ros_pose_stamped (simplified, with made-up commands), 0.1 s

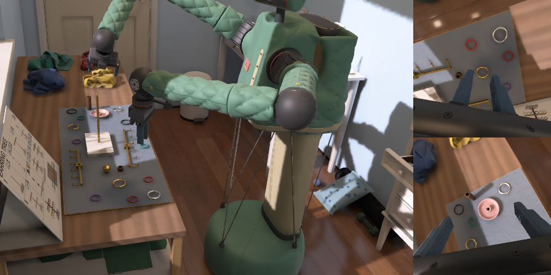R 755 -180 245, -1 -58 -82, -97 21 -13, 100. L 681 344 205, 0 0 -100, 51 86 0, 28. Base. Camera 933 1677 973, -30 -82 -49, -95 30 8
right_pose: {position: {x: 0.7548, y: -0.1802, z: 0.2452}, orientation: {x: 0.584, y: -0.753, z: 0.236, w: 0.190}}
right_gripper: {position: 0.1000}
left_pose: {position: {x: 0.6812, y: 0.3436, z: 0.2045}, orientation: {x: 0.266, y: 0.964, z: -0.002, w: 0.000}}
left_gripper: {position: 0.0280}
base: {forward: 0.0000, left: 0.0000, turn_left: 0.000}

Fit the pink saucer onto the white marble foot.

right_pose: {position: {x: 0.7541, y: -0.1857, z: 0.1981}, orientation: {x: 0.636, y: -0.696, z: 0.262, w: 0.207}}
left_pose: {position: {x: 0.6809, y: 0.3304, z: 0.1932}, orientation: {x: 0.345, y: 0.939, z: -0.002, w: 0.000}}
base: {forward: 0.0000, left: -0.0001, turn_left: 0.000}
